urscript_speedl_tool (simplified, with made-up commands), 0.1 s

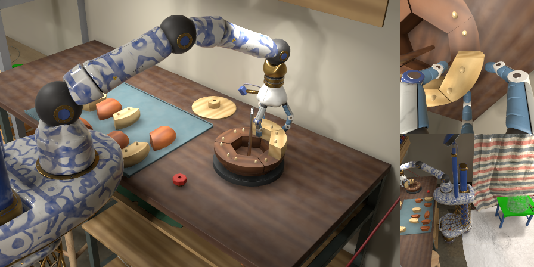R 224 823 1318, -1 100 -1, 67 1 74, 77, tips 0 -49 147, 39 23 146, -39 23 146. Base. Camera 918, 1 54 84, 100 -1 0

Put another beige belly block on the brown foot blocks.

speedl(in_tool([-0.001, -0.002, -0.021, 0.00, 0.00, 0.00]), a=5)
rq_move(119)
set_thumb([0.000, 0.000, 0.000])
set_index([0.000, 0.000, 0.000])
set_middle([0.000, 0.000, 0.000])
set_base([0.000, 0.000, 0.00])
